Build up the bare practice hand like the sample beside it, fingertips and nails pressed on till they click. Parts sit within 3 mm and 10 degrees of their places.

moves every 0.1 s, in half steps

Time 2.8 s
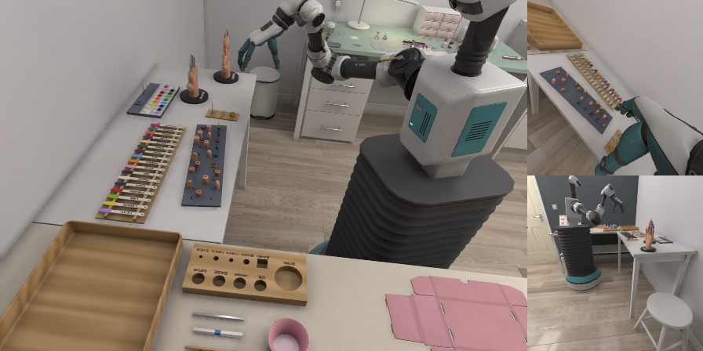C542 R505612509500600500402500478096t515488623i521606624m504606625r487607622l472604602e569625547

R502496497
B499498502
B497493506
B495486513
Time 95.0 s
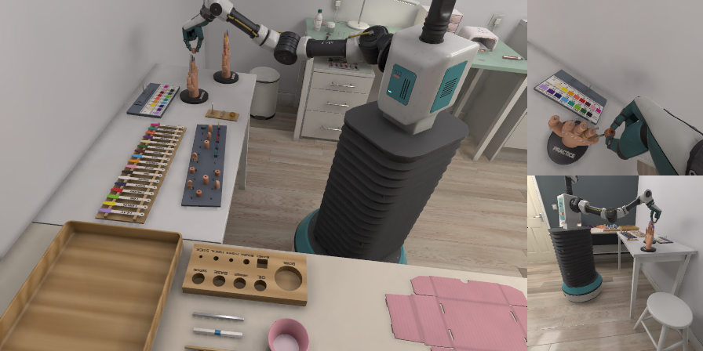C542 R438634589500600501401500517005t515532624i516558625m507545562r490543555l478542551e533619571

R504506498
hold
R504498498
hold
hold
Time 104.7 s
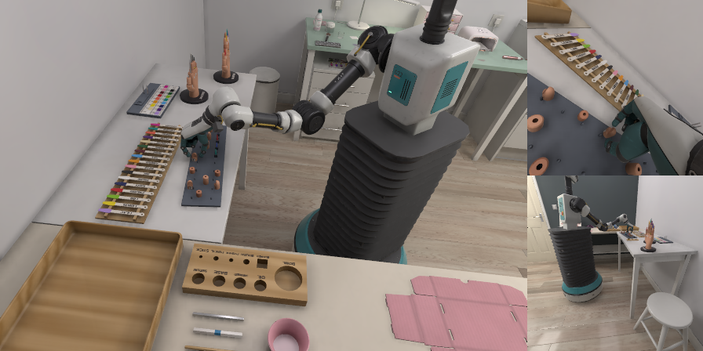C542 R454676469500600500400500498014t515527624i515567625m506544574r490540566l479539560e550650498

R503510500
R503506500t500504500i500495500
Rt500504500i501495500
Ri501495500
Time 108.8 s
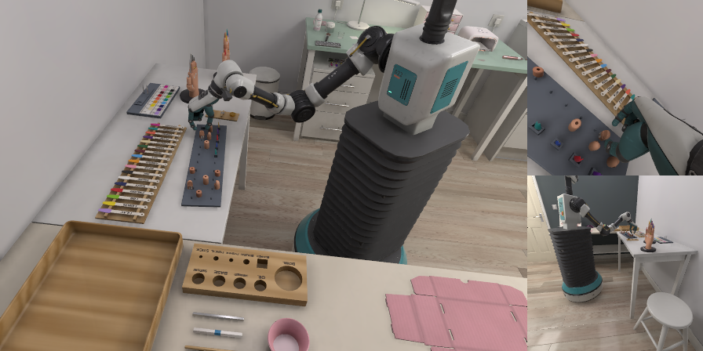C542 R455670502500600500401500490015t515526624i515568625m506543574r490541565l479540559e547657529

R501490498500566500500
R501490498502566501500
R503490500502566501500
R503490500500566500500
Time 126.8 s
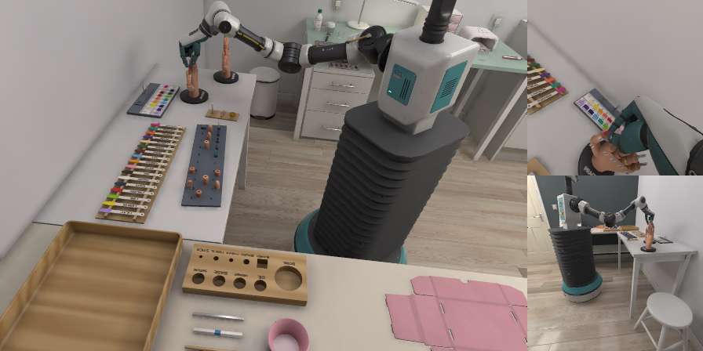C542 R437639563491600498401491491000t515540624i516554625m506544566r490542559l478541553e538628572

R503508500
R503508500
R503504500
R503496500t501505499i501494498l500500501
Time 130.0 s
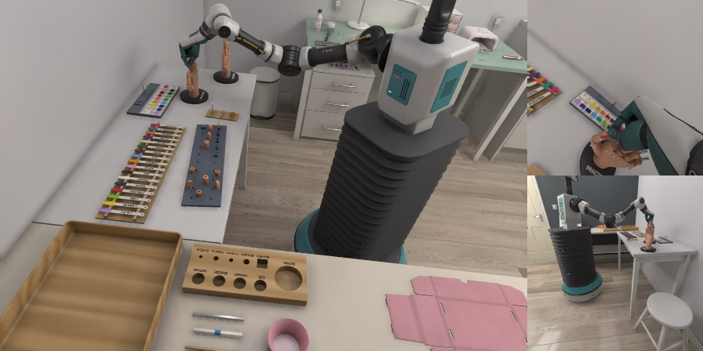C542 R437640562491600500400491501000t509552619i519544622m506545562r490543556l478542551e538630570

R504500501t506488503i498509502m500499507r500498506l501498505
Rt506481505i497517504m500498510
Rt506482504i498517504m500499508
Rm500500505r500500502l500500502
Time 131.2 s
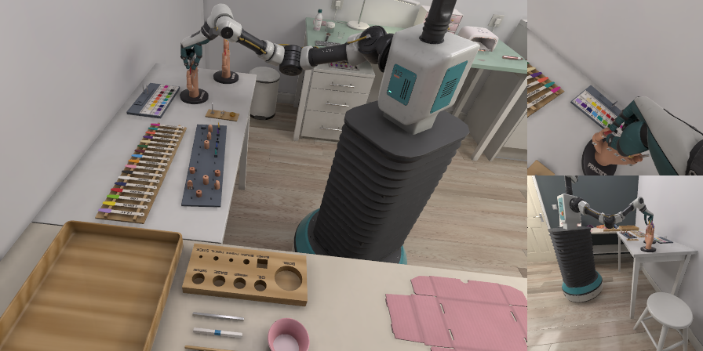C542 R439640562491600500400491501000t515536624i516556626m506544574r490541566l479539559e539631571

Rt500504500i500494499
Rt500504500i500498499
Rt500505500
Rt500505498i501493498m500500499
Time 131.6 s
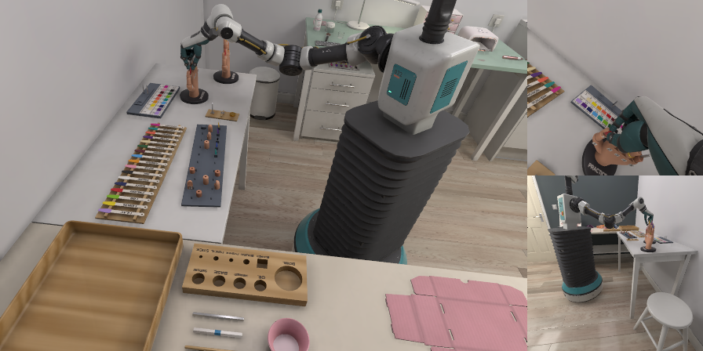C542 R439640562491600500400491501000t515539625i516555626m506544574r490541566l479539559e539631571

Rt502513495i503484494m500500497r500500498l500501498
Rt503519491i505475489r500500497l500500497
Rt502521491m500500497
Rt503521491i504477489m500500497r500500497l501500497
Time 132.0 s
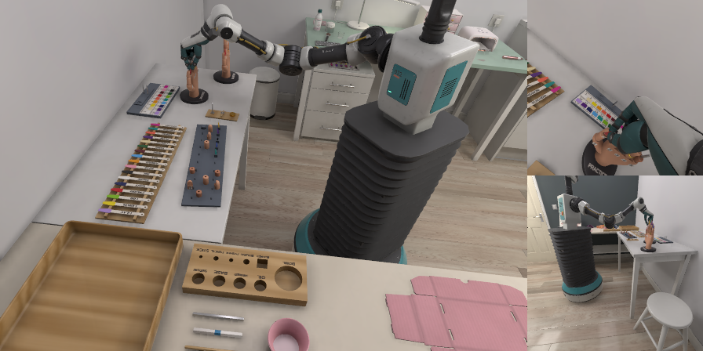C542 R438641562491600500400491501000t514540624i517552625m506544571r490540563l479539557e539631571

Rm500500497r500500497
Rt503520491i504479490m500500497l501501498
R506494499t503514495i503485494m500500497r500500497l500500498
Rt502509497i502490496m500500497l500500498
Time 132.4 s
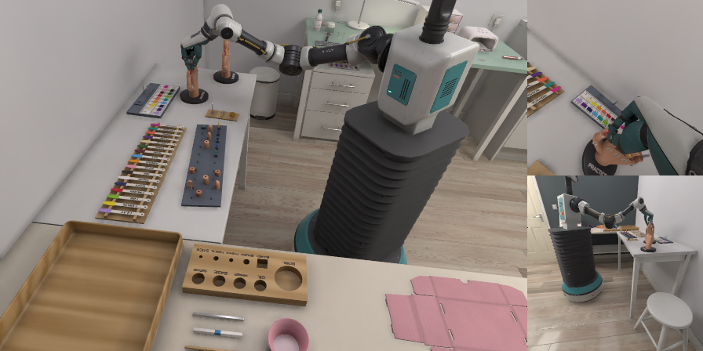C542 R439641562491600500400491501000t515540624i518552626m507544567r490540560l479540554e539631572

Rm500500497r500501497l500500498
R504494498i499489496m500500497l500501498
Rt501509497m500501498
R500494500498502496500t502509497m500501498r499501499l500501499
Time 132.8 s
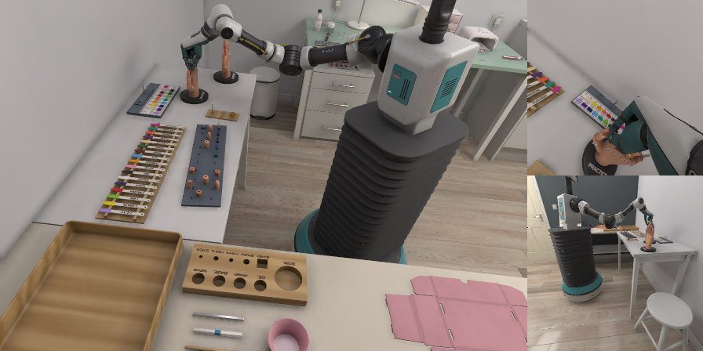C542 R439640562491600500400491501000t515539624i516552626m507544564r491541557l479540551e539631572

R492494504492502484500
R486496505490500474500
R490504500492498481500r500501499l500501500
R500508497498502493500t502513495i502487495
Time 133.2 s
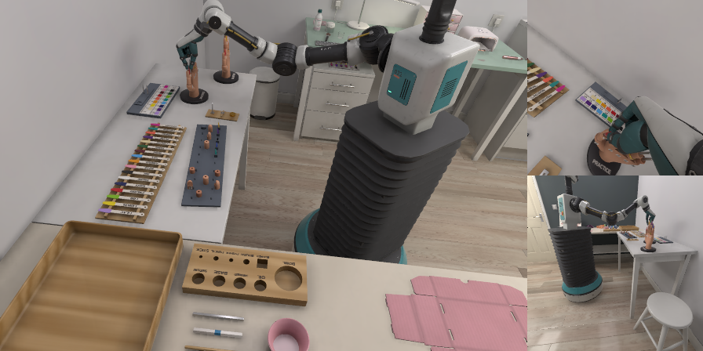C542 R436641562503600494400504502000t515539624i517551626m507545563r490542556l478541551e532626562

R504508501500512500500t503514495i503486495
R504508501500520500500t503517494i503484493
R503508500500524500500t503519493i503482492
R503508500501524498500t503521491i502480490
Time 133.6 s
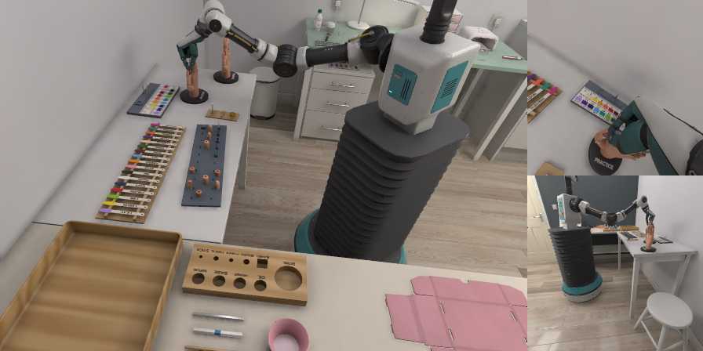C542 R437641562502600493401503515000t515539624i517550625m507545563r490543556l478542551e532627560

R503506500501524498500t504523490i503479490
R503506500500522500500i504480490
R503510500500514500500
R504512501t505522491
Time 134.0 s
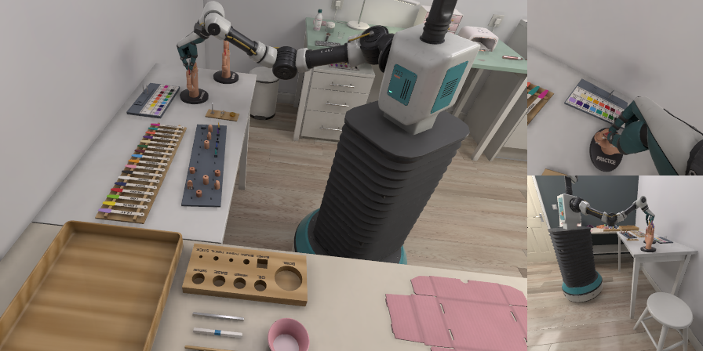C542 R437641562502600493404504527000t514539624i517551625m507545563r490543556l478542551e531628558

hold
R504508498
R504502498
R504496498
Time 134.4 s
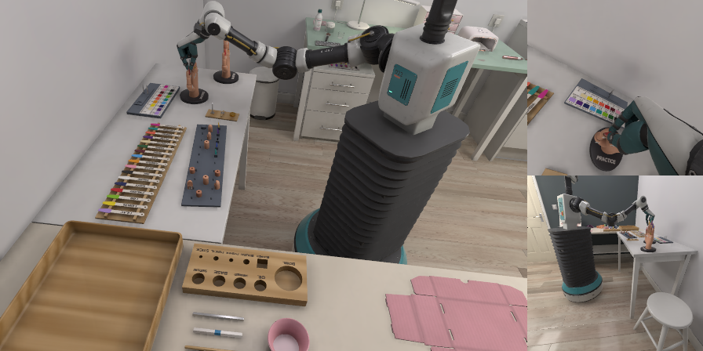C542 R437641562502600493404504527000t514539624i517551625m507545563r490543556l478542551e531628558

R504492498
R504490498
R504490498502500501500
hold
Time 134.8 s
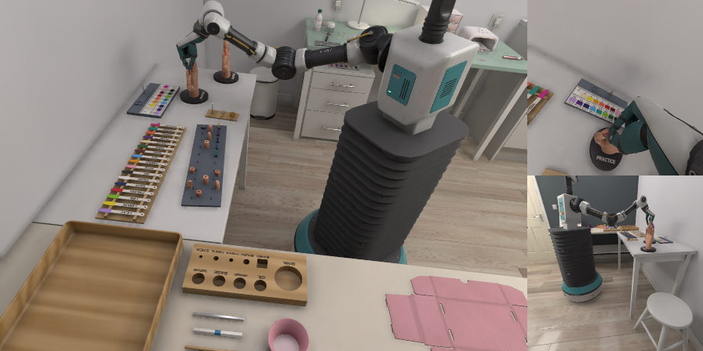C542 R437641562502600493404504527000t514539624i517551625m507545563r490543556l478542551e531628558

hold
R504494501t505520492i504481492
R504496501t502509497i501491497
Rt500499500i500500499
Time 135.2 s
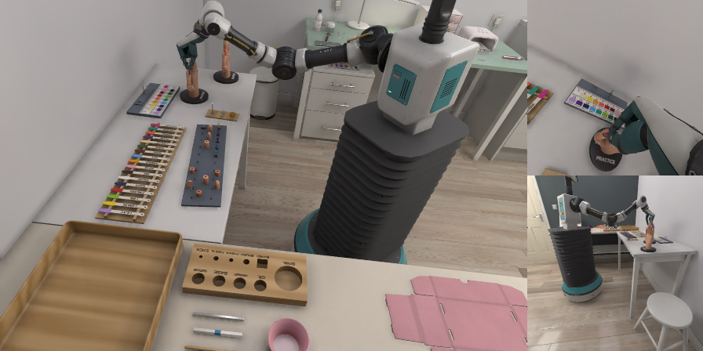C542 R437641562502600493404504527000t514539624i516552626m507545563r490543556l478542551e531628558

Rt500497500i500502500
Rt500496500i500504500
Rt501493500i499508500m500500502r500498502l500499501
Rt501495500i499508499m500499507r500499504l500499503
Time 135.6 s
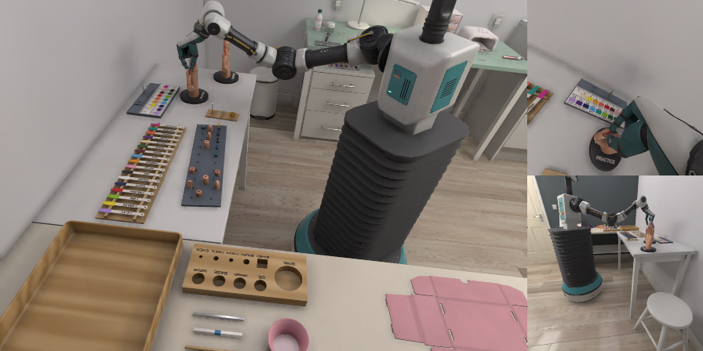C542 R437641562502600493404504527003t515533624i516558625m507545564r490541557l478541552e531628558

Rt501498500i499505500m500500506l500499503
R504496498m500497505r500499506l501498506
R505486494m500498504l500499503
R508476486500496500500t500495500i500505500m500500505r500499505l500500503
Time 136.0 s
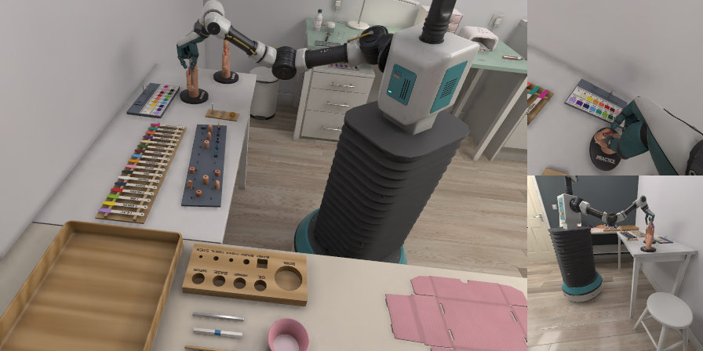C542 R437639562502600493404504527005t515532624i515561626m507542571r490540564l478539557e531628558

R515476464500492500500t500493500i500506500r500500502l501500502
R525488438502486501500r500500502l501500502
R532504416502480501500
R536514401502476501500l500500501
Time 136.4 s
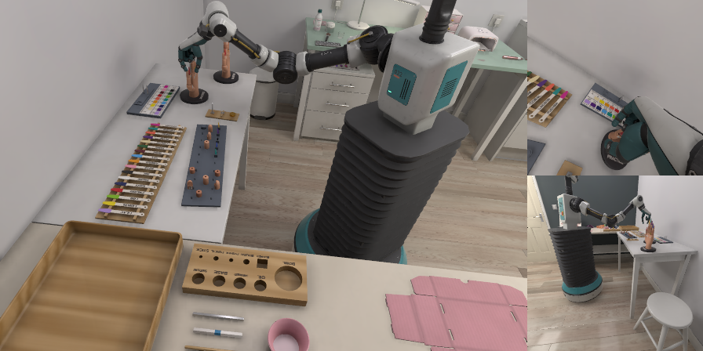C542 R442639548502600495401503516015t515526624i516567626m507544574r490540566l479539559e532632556

R537520397503472500500
R537524397503470500500
R536528399502468501500
R537532400502466501500
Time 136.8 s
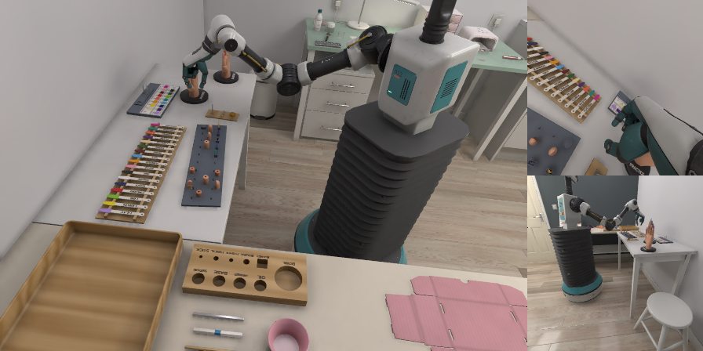C542 R448645527502600497400502494015t515525624i516567626m507544574r490540566l479539559e535641548

R537534400502466501500
R536534401502468501500
R536538401502468501500
R535540403503470502500
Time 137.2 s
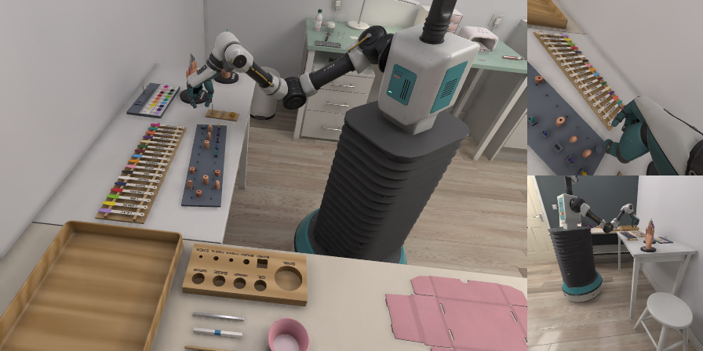C542 R455653508502600499404501472015t515525624i516567626m507544574r490540566l479539559e539649537

R535544406500472503500
R533546412500476503500
R527544427502482501500
R521542440502488501500
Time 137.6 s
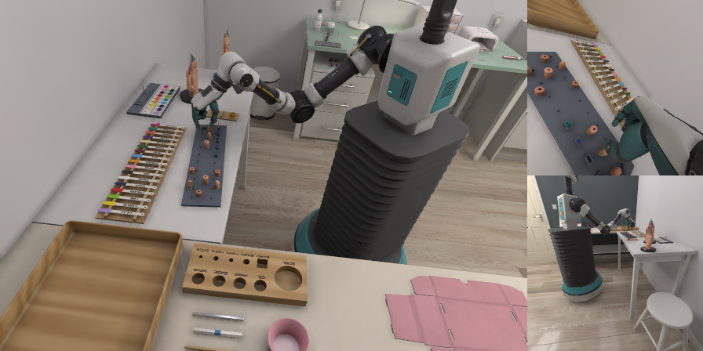C542 R461663491500600501410500457015t515525624i516567626m507544574r490540566l479539559e545655525

R514536463500492500500
R509530482
R505518494
R504508498
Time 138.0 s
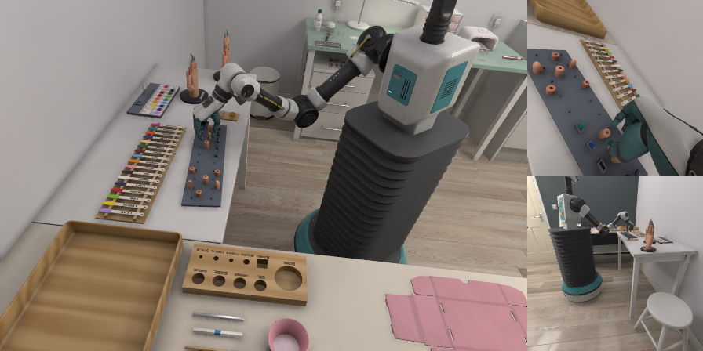C542 R462668487500600500411501455015t515525624i516567626m507544574r490540566l479539559e549658521

hold
hold
R503496500
hold
hold
hold
hold
hold
hold
R501496498
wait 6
R500508500
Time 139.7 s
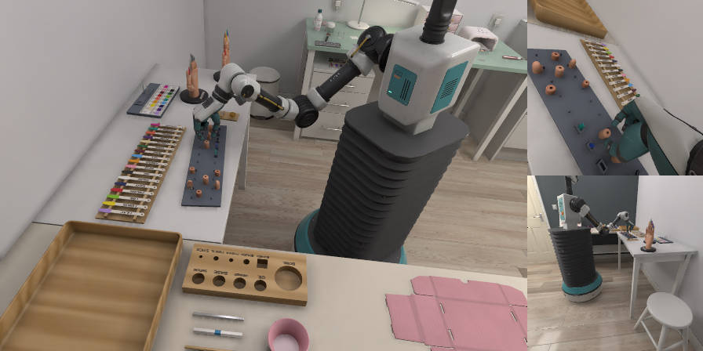C542 R462669487500600500411500455015t515525624i516567626m507544574r490540566l479539559e549658521

R500518500499502502500
R500522500
R503518500t500504500i500495500
R503512500
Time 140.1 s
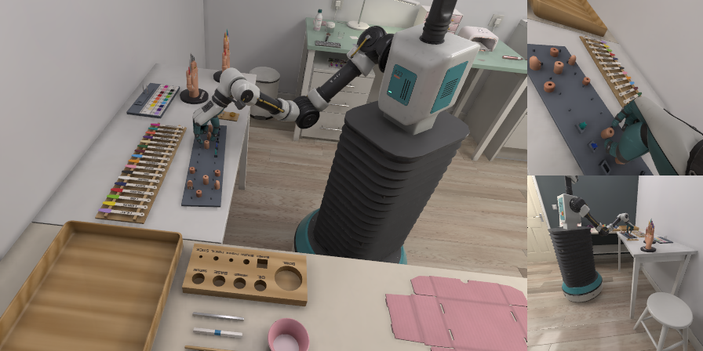C542 R462673487500600500410500456014t515526624i516566626m507544574r490540566l479539559e551660522

R503506500t500504500i500495500
Rt500503500i500494500
Rt500503500i500494500
Rt500503501i501494500
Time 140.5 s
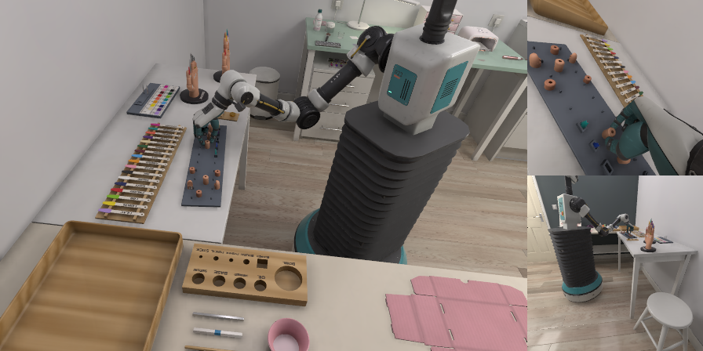C542 R462674487500600500410500456007t515530624i516560626m507544574r490540566l479539559e551660522

Rt500501500i501497499
R502494501t500506498i501493497m500500498r500500498l500500499
R499480507t501511496i502490496m500500497r500500497l501500497
R496460518t501512496i501490496m500500497
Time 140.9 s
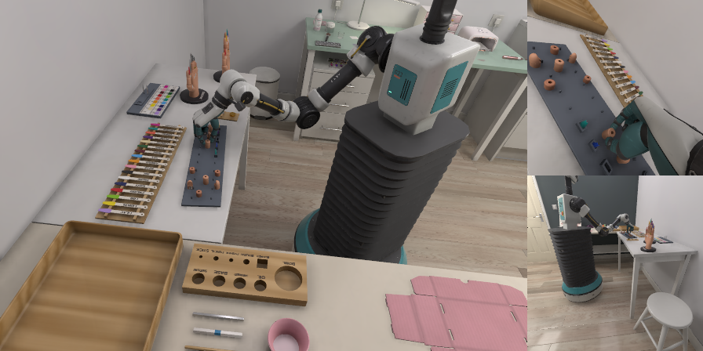C542 R462674487500600500410500456005t515531624i516558625m507544572r490540565l479539558e551660522

R489442540t501512497i501489497m500500497r500500497l501501497
R484434563m500500497r500500497
R477428581i502489496m500500497r500500497l500500498
R476430586500502500500t502511497i502488496m500500497r500500497l500500498
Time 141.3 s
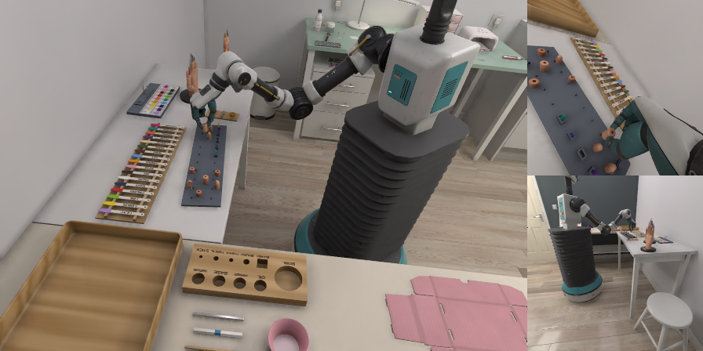C542 R459663497500600500410500456005t515531624i516558626m507544569r490540561l479540555e544654532

R474432589
R474434589i502489496m500500497r500501497l500501498
R474436592
R475436594m500500497l500501498
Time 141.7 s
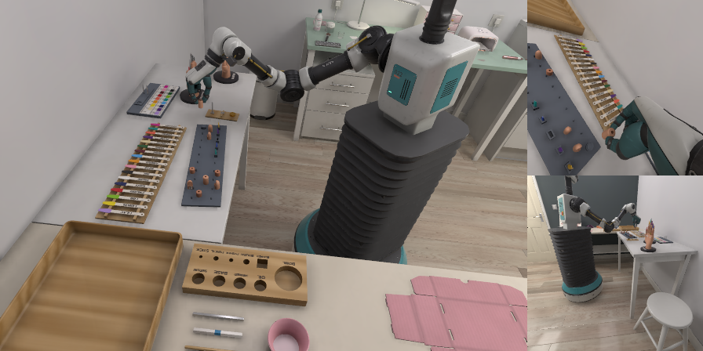C542 R452649517500600500410500457005t515531624i516558626m507544565r490541558l479541553e537644548

R473438596500502500500r499501499
R473442593
R473444593m500501499r500501499
R473444596
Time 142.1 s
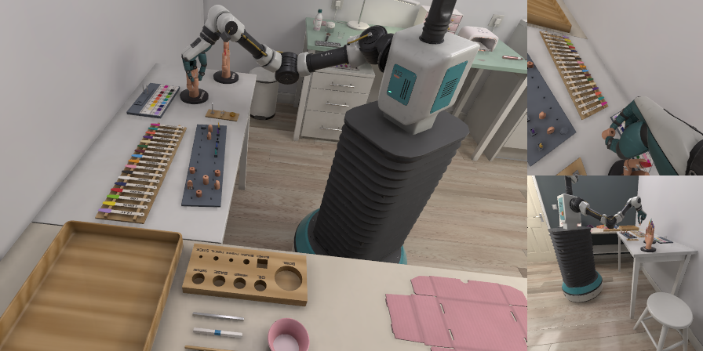C542 R447639534500600500410500457005t515531624i516558625m507544564r490541557l478541551e534632560

R473446596502502501500
R472448598r500501499
R475454594
R476460590
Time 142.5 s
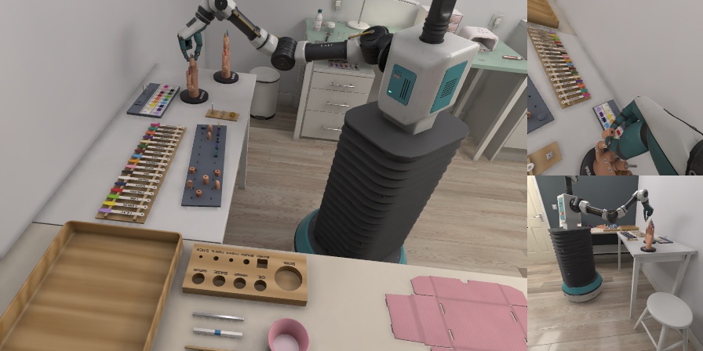C542 R440628557500600500409500458005t515531624i516558625m507545563r490542556l478541551e530620563

R480472578
R485486562
R492504539
R498514519
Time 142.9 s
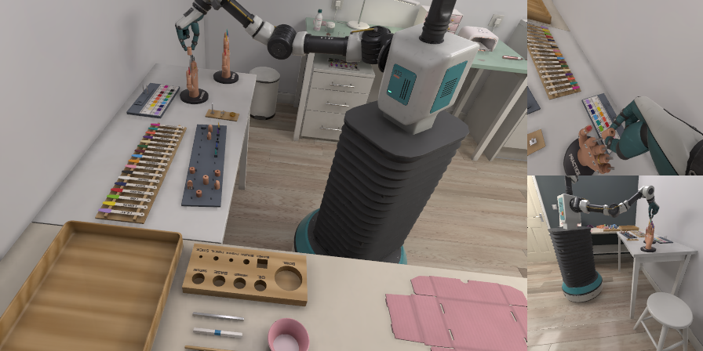C542 R436625570500600500409500458005t515531624i516558625m507545563r490543556l478541551e526609561

R504514505
R506506499
R504500498
hold
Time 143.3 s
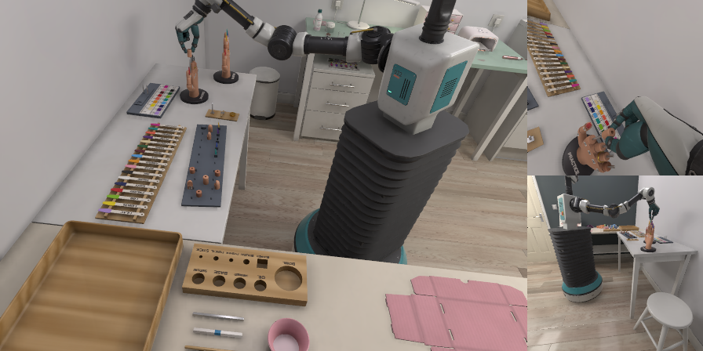C542 R436628571500600500409500458005t515531624i516558625m507545563r490543556l478541551e527610562

hold
hold
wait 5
R508496496
hold
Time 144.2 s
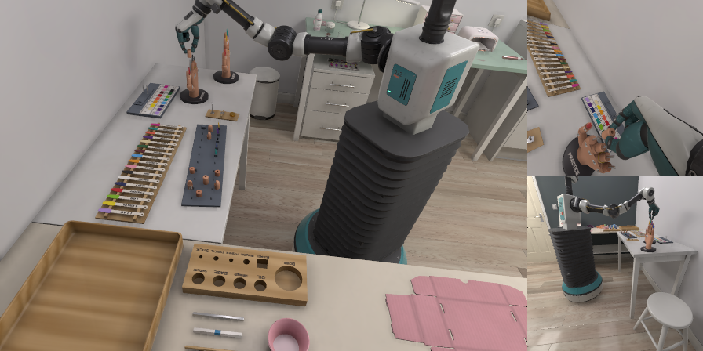C542 R436628571500600501409500458005t515531624i516558625m507545563r490543556l478541551e527611562

hold
hold
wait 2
Rt503512497i501490497
hold
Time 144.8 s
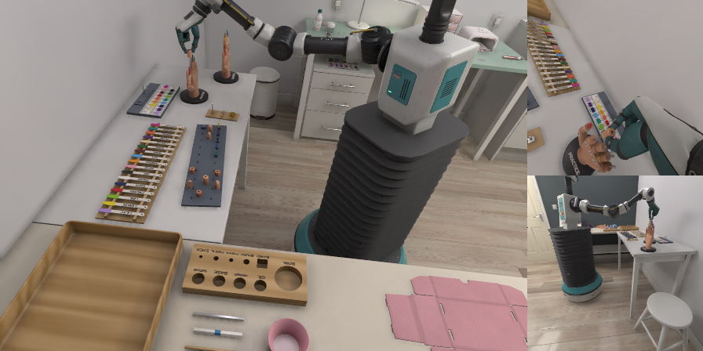C542 R436628571500600500409500458005t516532624i516558626m507545563r490543556l478541551e527611562

hold
R506498499
R504500501499500502500
R504504501t500510497i502488496
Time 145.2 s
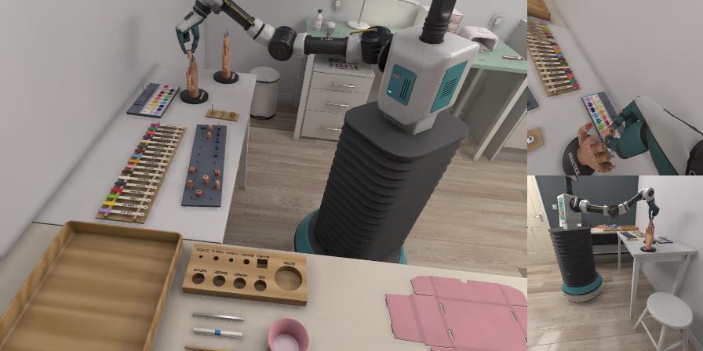C542 R436628571499600500409499458005t517532624i516559626m507545563r490543556l478541551e527611562

R504506501
R506508499
R506508499
R506508499
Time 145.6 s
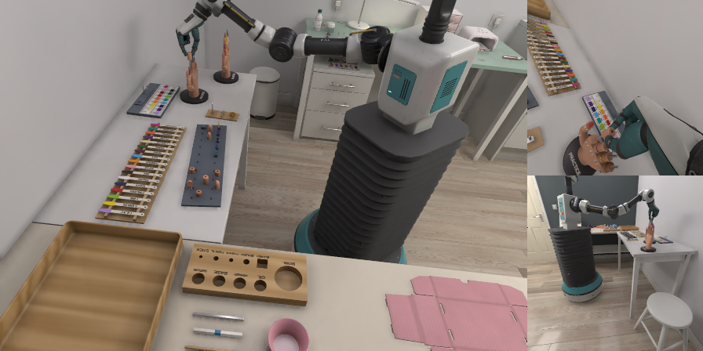C542 R436631571499600500409499458005t516532624i516559626m507545563r490543556l478541551e528613563

R504506498
R504502498
hold
hold
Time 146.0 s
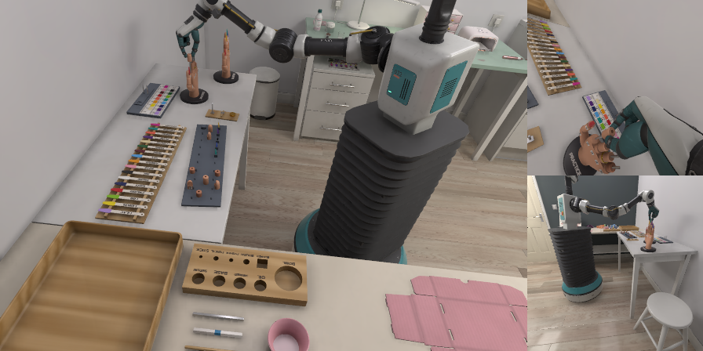C542 R436632571499600500409499458005t516532624i516559626m507545563r490543556l478541551e528614564

hold
R506510499
R506526499
R506538499
R504540501
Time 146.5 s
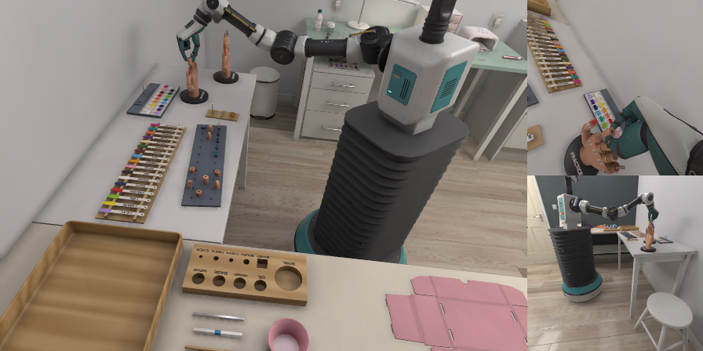C542 R436637571499600500409499458005t516532624i516559626m507545563r490543556l478541551e530617565

R506536499
R504528498t500508498i502491497
R504516498t500503499i501497499
R504506498t500499500i500501500
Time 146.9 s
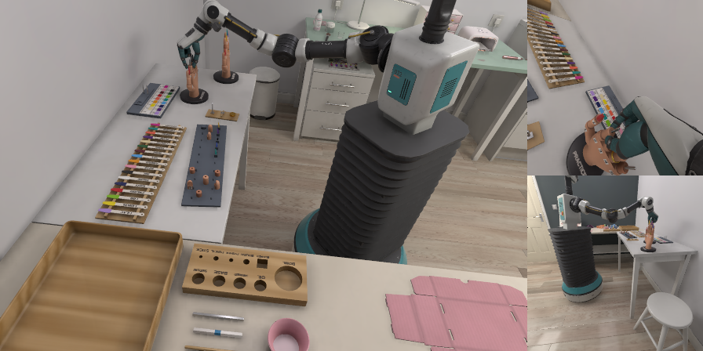C542 R436644571499600500409499458006t516532624i516559626m507545563r490543556l478541551e532620567

Rt500497500i499503500
R506498499t500495500i499505500
Rt500493500i499509499m500498503r500500503l500499502
Rt499497500i499506499m500499503r500499504l500498505
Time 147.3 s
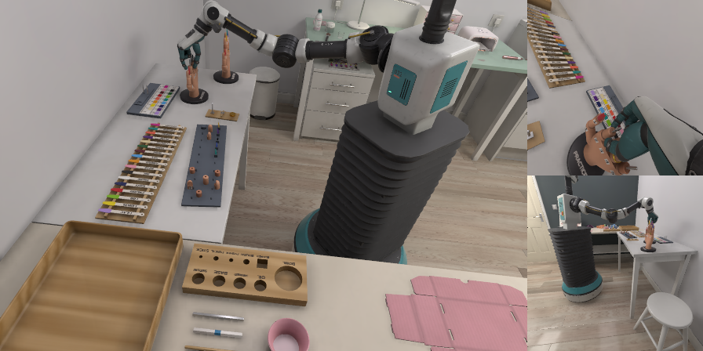C542 R436644571499600500409499458013t516526624i515564626m507545564r490542557l478541552e532620567

Rt499500500i500503500m499499507r500498507l500499504
R504492498t499502500m499501505r500499504
R504476498i500499500m500500503r499500503l500500502
R504460498m500500502r500500502
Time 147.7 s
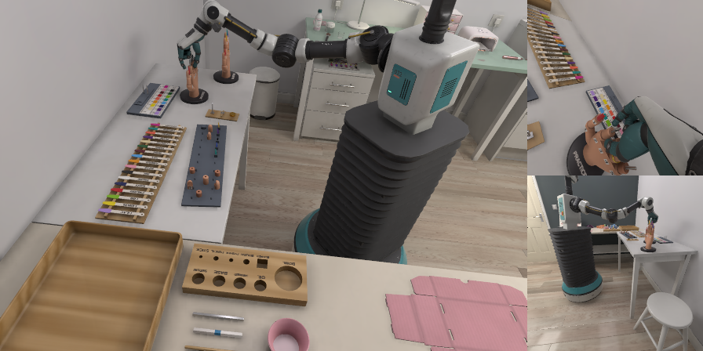C542 R436643571499600500409499458015t515526624i515568626m506544570r490541563l478540556e531619567

R505450496m500500502r500500502
R506450492500502500500t500499500i500501500m500500502r500500502l501500502
R509460472500504500500m500500502r500500502
R512478449500506500500m500500502
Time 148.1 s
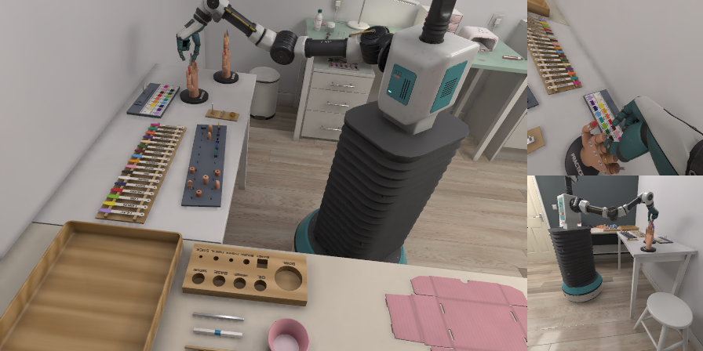C542 R436634569499600500409499459015t515526624i515568625m506543572r490541565l479540558e530617565

R517494422500510500500m500500502r500499501l500500501
R520502406500512500500m500500502l500499501
R520510396500514500500i500499500
R521514392498516499500
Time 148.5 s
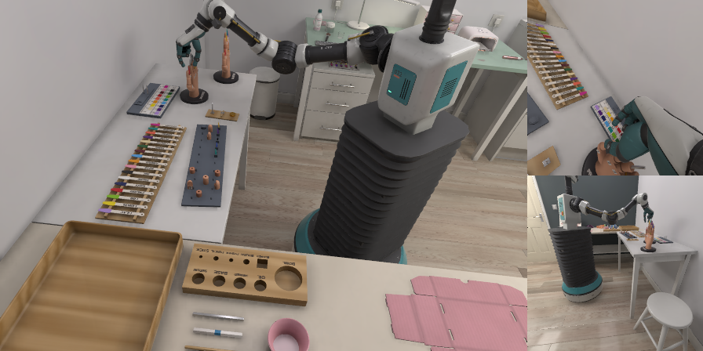C542 R439635552499600500406499467015t515526624i515568625m506543574r490540566l478539560e531626561

R521516392498518499500
R518516395500518500500
R520520394500518500500
R521522395500520500500
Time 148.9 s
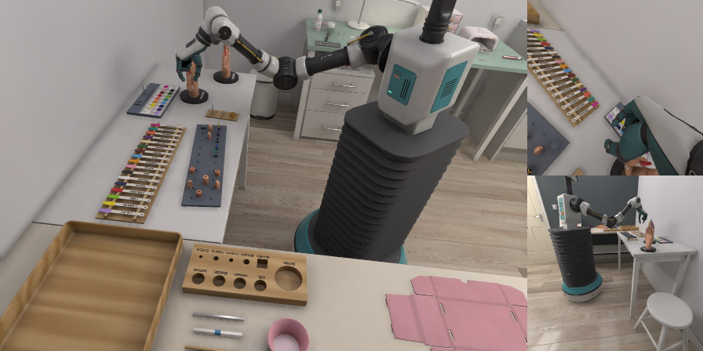C542 R442639530499600500402499479015t515526624i515568625m506543574r490540566l478539560e531636546

R521522395500520500500
R520522396501520498500
R519524398501520498500
R518526395500520500500
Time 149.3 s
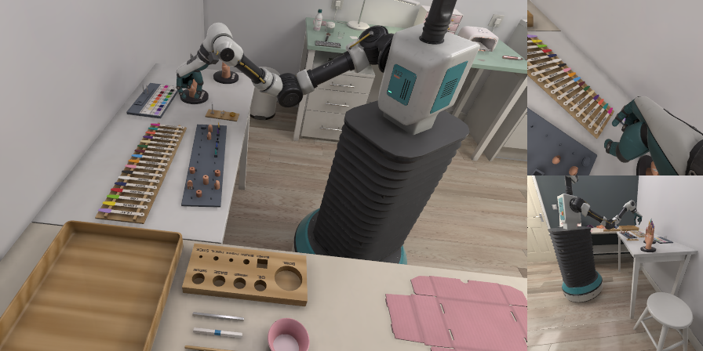C542 R446645508500600500400500494015t515526624i515568625m506543574r490540566l478539560e534642526

R518526395500520500500
R519526398500520500500
R520530399502518501500
R520532399502518501500
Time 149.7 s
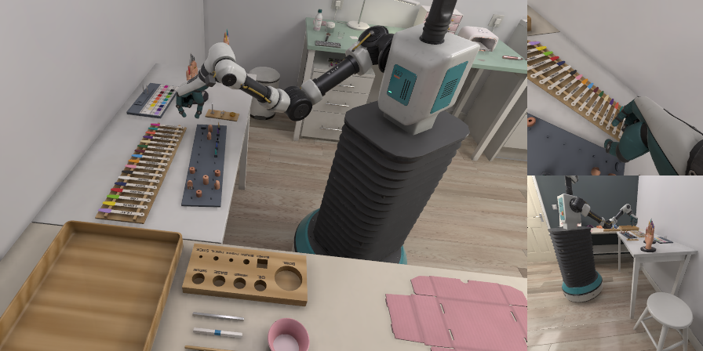C542 R449651487500600500400500508015t515526624i515568625m506543574r490540566l478539560e540643506

R519532398500518500500
R517532399500516500500
R518536405500514500500
R517536409500512500500
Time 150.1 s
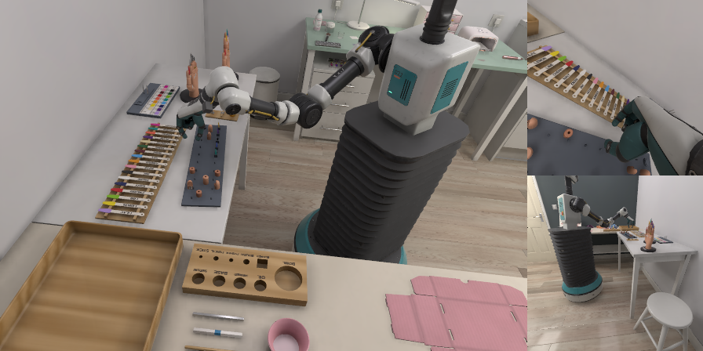C542 R452657469500600500402500518015t515526624i515568625m506543574r490540566l478539560e545640491

R516536421500508500500
R512534439500504500500
R509530462
R506524479
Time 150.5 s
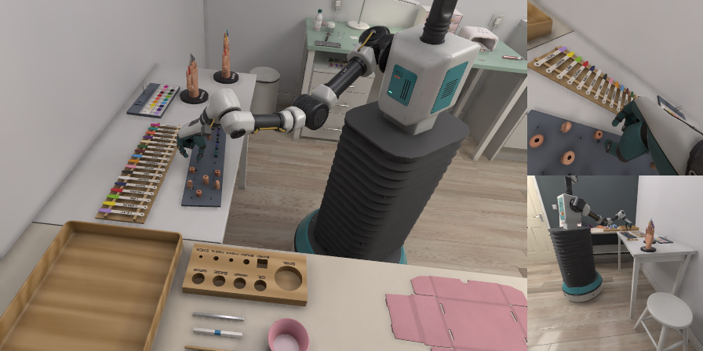C542 R455666454501600501403501523015t515526624i515568625m506543574r490540566l478539560e548637484

R503514492
R503508500
hold
hold
